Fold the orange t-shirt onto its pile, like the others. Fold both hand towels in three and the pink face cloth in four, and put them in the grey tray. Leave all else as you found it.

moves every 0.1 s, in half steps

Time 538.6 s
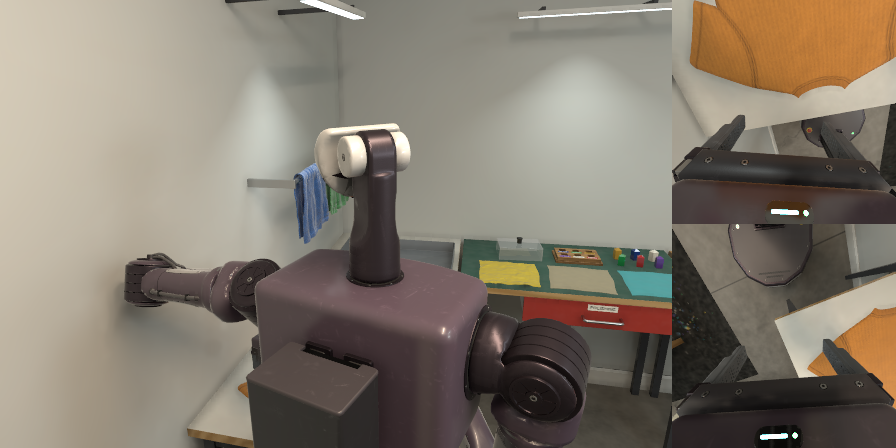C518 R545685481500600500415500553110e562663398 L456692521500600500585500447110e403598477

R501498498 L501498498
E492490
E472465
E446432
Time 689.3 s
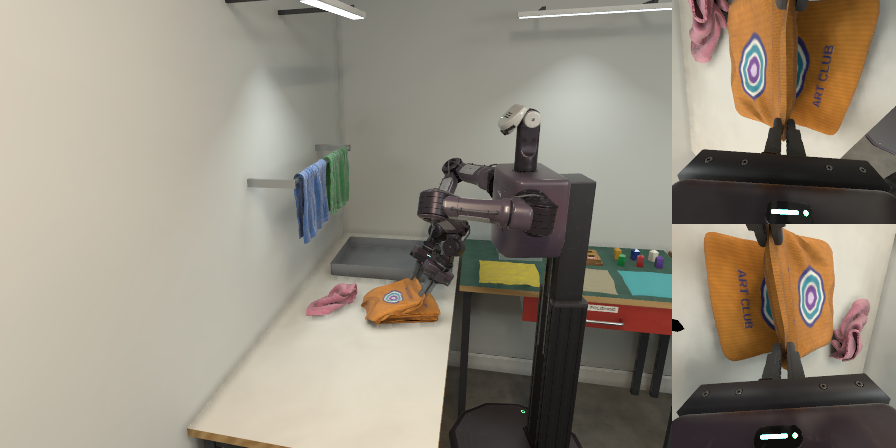C518 R570703694450584480414449495007e627609774 L573703659448585496585552505006e574602613

R542530501 L544530500
R542530501 L542530501500500502500
R544530500500500502500 L542530501
R542530501e529522506 L542528501
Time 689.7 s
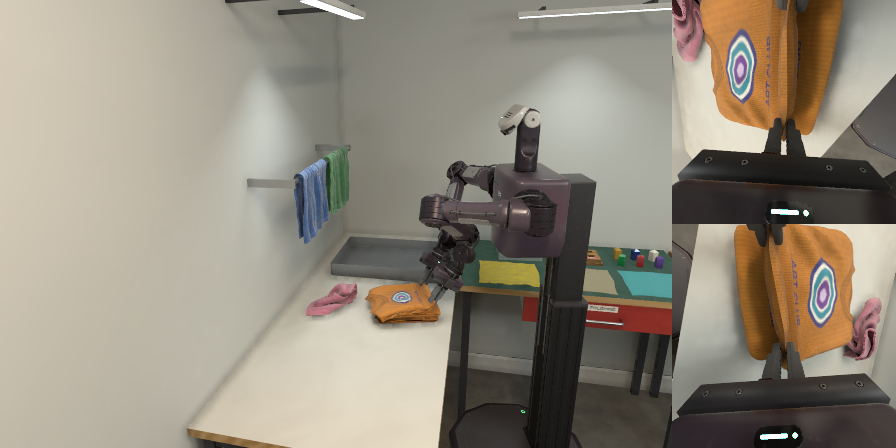C518 R580710695450584480415448495007e633613776 L583710660447585497585553505006e576608621

R534524499e525520506 L536522501
R526516500e516512503 L526516498500500502500
R514506499e506502502 L514508497
hold
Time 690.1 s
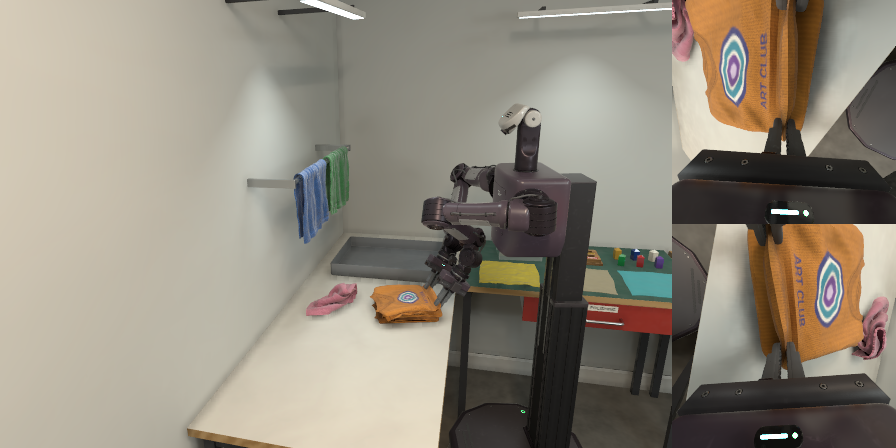C518 R584713695449584480415447495007e637616777 L587713660446584497584554505006e579612625

L502500498
R502500498
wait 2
R504500498
hold
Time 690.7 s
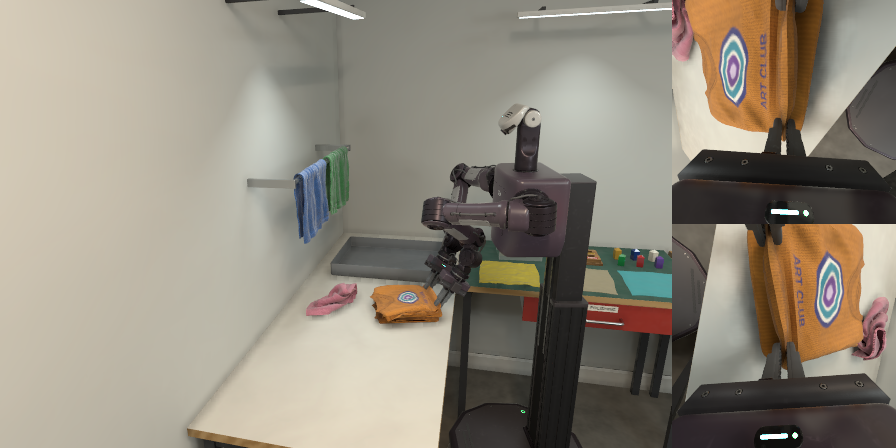C518 R584713695449584480415447495007e636616776 L587713660447584497584554505006e579612626

hold
hold
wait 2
R506502500 L506502498500500498500
R508504501500500498500 L508504497500500494500
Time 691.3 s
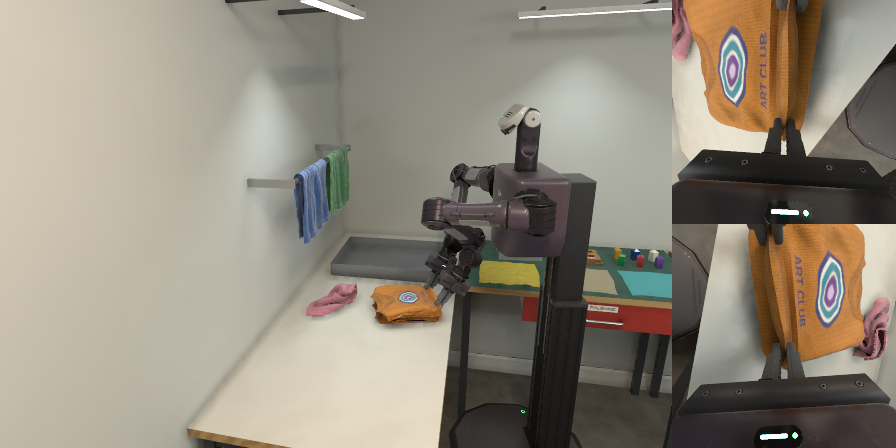C518 R584713695449584480415447495007e637616776 L587713660447585497585553505006e579612625

hold
L504500498
R504498498
hold
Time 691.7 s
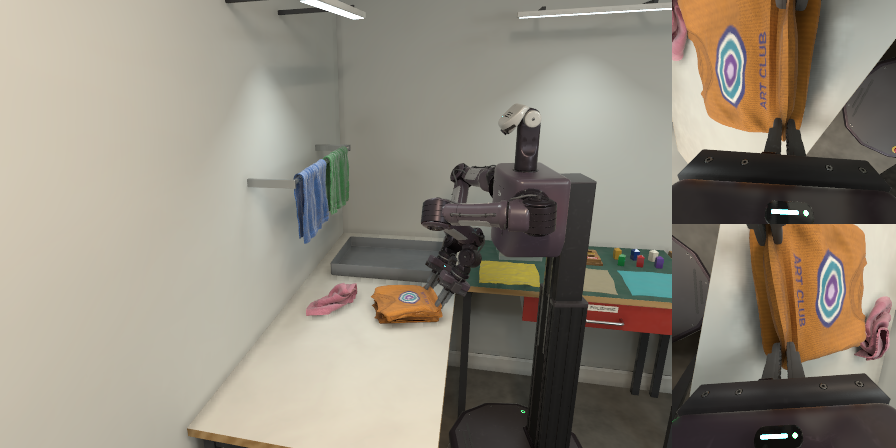C518 R585713695450584479415448495007e637616777 L588713660449586496586551505006e578612624

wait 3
L502500496
hold
hold
L502498498
hold
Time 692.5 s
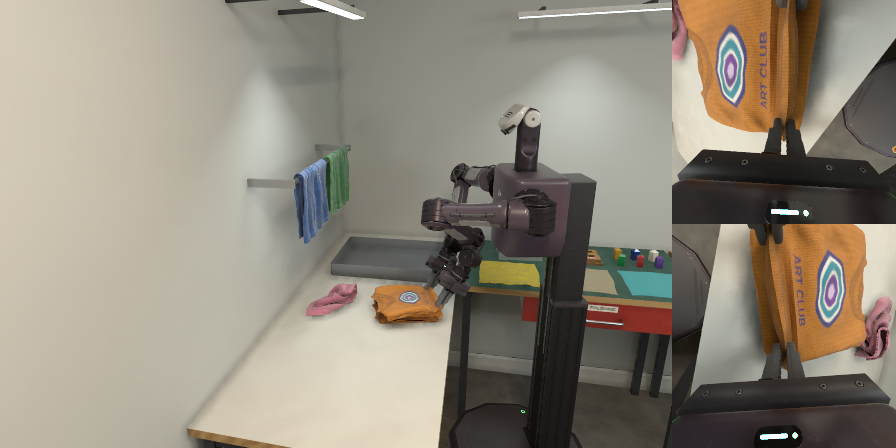C518 R585713695450584479415448495007e637616777 L588713660449586496586551505006e578612624

R502500498500500500516 L502498498502500500518
L502500498
hold
R502498500
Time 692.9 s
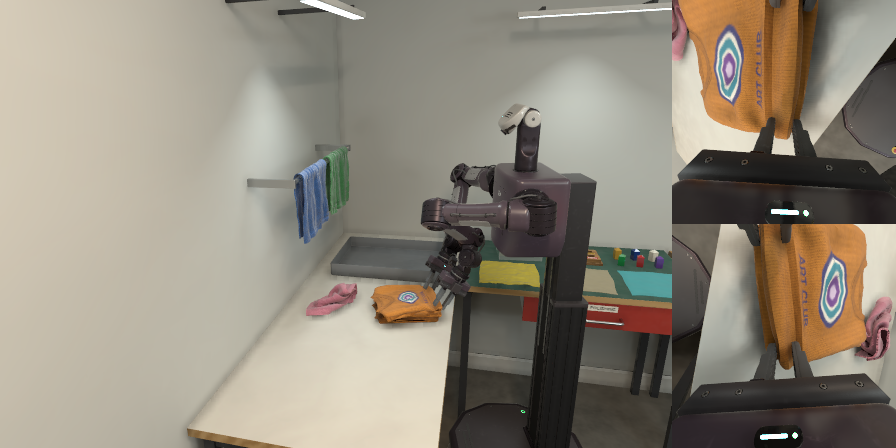C518 R585714695450584479415448495024e637616777 L588714660449586497586551505024e578612624

hold
hold
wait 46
R510498497502498494500 L510498499500500494500e500488500
R518496497501498486503 L518496501501500488500e496478494
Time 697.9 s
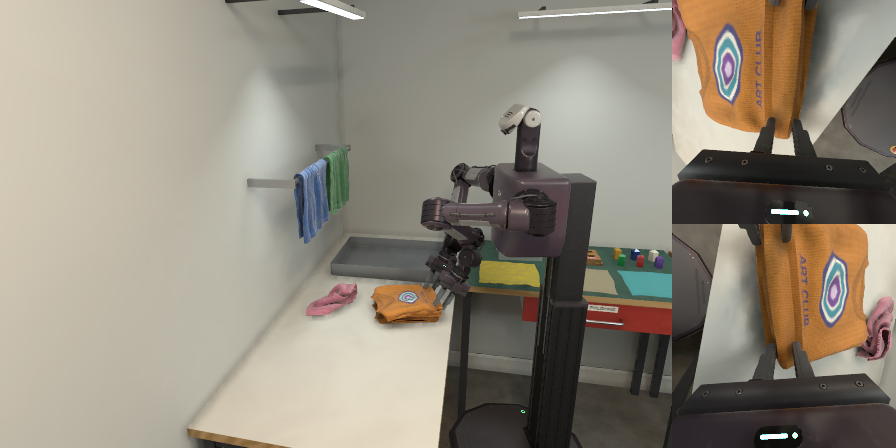C518 R586713695452585479414450494023e637616777 L589714660451587497587549505024e578611624

R522492496500500478500 L522490500500500480500
R522486498502500474505 L524484500502500474504
R512474499504500472500 L514472499502498472500
R504462498504500470500 L504460498502500472506e486444449
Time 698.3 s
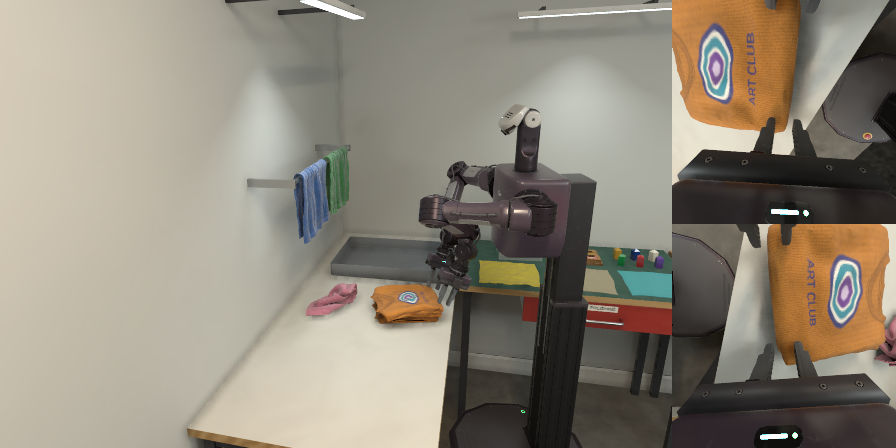C518 R589710695468593480406467493028e632613775 L593710660467594497594533506024e574607615

R496448498504500472500 L496446500502500474500e490432451
R492438501504500478505 L494438500502500478509
R490440503507496485500 L490444495503498484500
R488448505511490491500 L483454489503494492500
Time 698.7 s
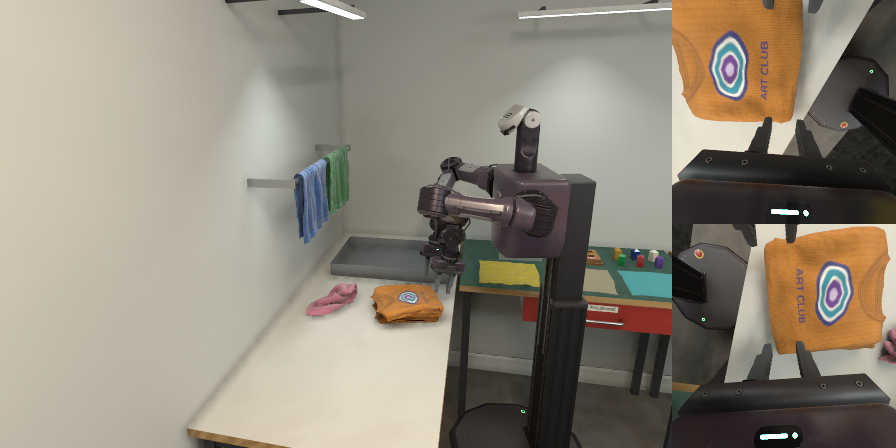C518 R587698696485597483402483491033e624607773 L591698660483599499598517507033e572596604

R485454517516484497500e473466486 L472464478506490496500
R480460530516480503503 L461470467506488500504
R479466536516480503500 L454476458504488502500
R481470542516482503500 L454480454504490502500
